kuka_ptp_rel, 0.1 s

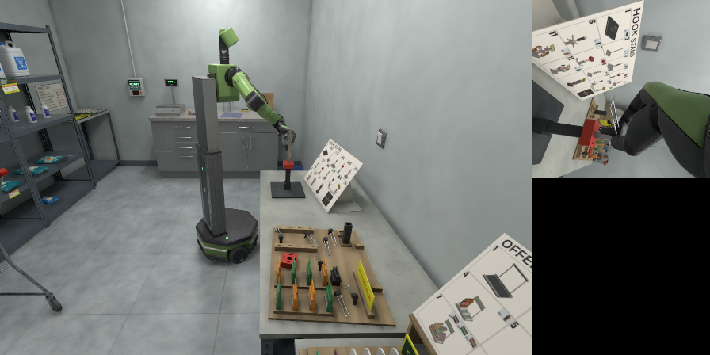R joints -43 72 119 -112 69, 184 -584 1099, -63 -61 -49, 62 -77 15, 5, tips 15 33 124, 15 60 125, 6 45 63, -10 43 55. Torso joints 901. Base. Camera -686 -1842 1579, 46 79 -42, 87 -50 1

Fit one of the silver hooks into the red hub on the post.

PTP_REL {A1 3.39, A2 -0.82, A3 -4.28, A4 0.11, A5 -1.27}
GRIP(0.0)
